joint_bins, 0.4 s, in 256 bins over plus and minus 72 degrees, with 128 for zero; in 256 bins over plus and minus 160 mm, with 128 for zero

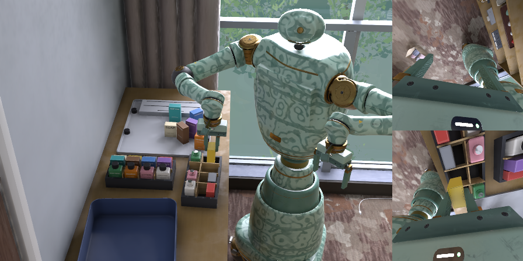R joints 80 27 -77 109 120 -125 80, 426 -87 156, 0 -1 -100, 68 -73 1, 30. L joints 36 99 -28 143 128 -102 80, 284 358 217, 0 0 -100, 0 -100 0, 110. Torso joints 326. Base. Camera 1517 1092 1352, -53 -62 -57, -76 65 0

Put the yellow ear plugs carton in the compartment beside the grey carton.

122 124 127 124 119 131 125 63 128 128 127 128 128 129 127 255 128 128 128 128
